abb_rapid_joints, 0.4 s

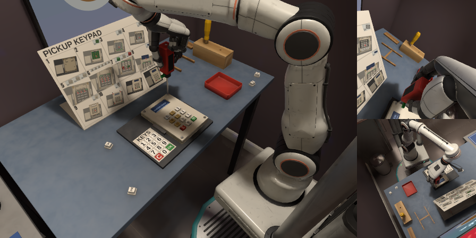R joints -26 11 83 -76 121 65, 562 101 1059, -1 1 -100, 15 -99 -1, 35, tips 22 38 176, 33 94 178, 9 95 177, -14 61 79, -31 59 72. Torso joints 380. Base. Camera -52 531 1542, 54 -43 -73, -61 -79 1
MoveAbsJ [-26.0,10.7,83.2,-75.8,120.6,65.0], vmax, fine, tool0;
g_MoveTo 35.4;
Set_thumb [21.8,38.0,175.7];
Set_index [33.5,94.3,177.7];
Set_middle [9.1,95.2,176.9];
Set_ring [-14.1,61.3,79.5];
Set_little [-31.3,59.3,72.5];
Set_torso [380.1];
Set_base [0.0,0.0,0.0];

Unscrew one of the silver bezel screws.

MoveAbsJ [-26.0,11.0,84.0,-75.2,119.9,65.8], vmax, fine, tool0;
g_MoveTo 20.8;
Set_thumb [24.8,75.0,163.7];
Set_index [31.3,74.6,171.7];
Set_middle [7.7,77.1,170.8];
Set_ring [-14.2,61.7,79.1];
Set_little [-30.7,59.3,72.5];
Set_base [-0.2,-0.1,0.0];
